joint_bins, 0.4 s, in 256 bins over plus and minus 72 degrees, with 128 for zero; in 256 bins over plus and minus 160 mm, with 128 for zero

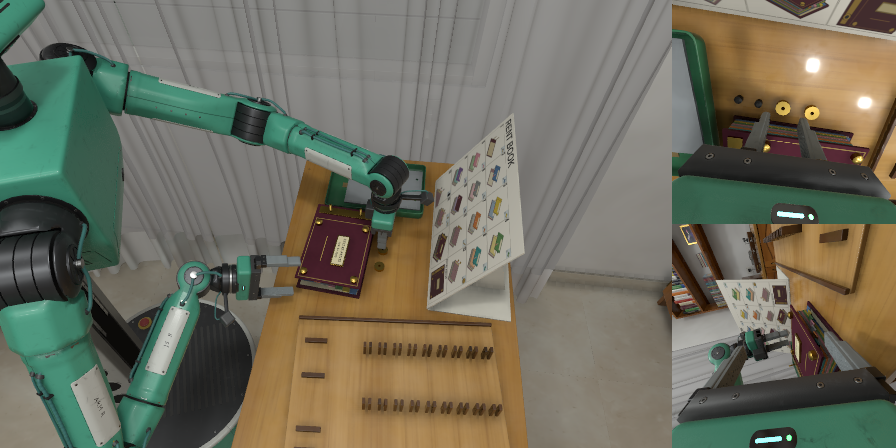R joints -4 31 -52 132 -54 -69 -20, 449 -143 105, 97 -6 -22, -22 2 -97, 110. L joints 64 -3 -65 53 54 -93 23, 692 -59 67, 0 -1 -100, -44 -90 1, 39. Torso joints 672. Base. Camera 436 -737 1014, 12 61 -78, 97 -23 -3

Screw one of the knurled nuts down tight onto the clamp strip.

128 128 128 128 128 128 128 254 127 127 128 125 127 130 127 90 128 128 128 128
